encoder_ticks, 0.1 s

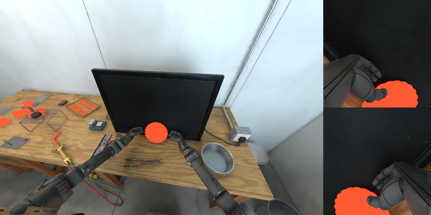R joints 17 11 -39 67 0 6 125, 574 13 878, 37 93 2, 88 -34 -32, 24, tips 13 21 104, 18 58 105, 3 58 106, -11 58 102, -23 60 92. L joints 15 39 -40 70 8 20 140, 570 222 883, 44 -90 3, -85 -41 33, 25, tips 13 -21 104, 18 -58 105, 3 -57 105, -11 -58 102, -24 -59 92. Torso joints 823. Base. Head 9 41. Camera 137 14 1501, 74 11 -66, 15 -99 0
2236,2169,1605,2814,2044,2111,3472,24,13,21,104,18,58,105,3,58,106,-11,58,102,-23,60,92,2220,2491,1588,2840,2137,2276,3638,25,13,-21,104,18,-58,105,3,-57,105,-11,-58,102,-24,-59,92,823,0,0,2048,2145,2518

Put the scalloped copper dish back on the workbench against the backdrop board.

2197,2203,1612,2925,2049,2052,3472,24,13,20,104,18,58,105,3,58,106,-11,58,102,-23,60,92,2171,2536,1622,2941,2154,2234,3633,25,13,-20,104,18,-58,105,3,-58,105,-11,-58,102,-24,-59,92,823,0,0,2048,2143,2518
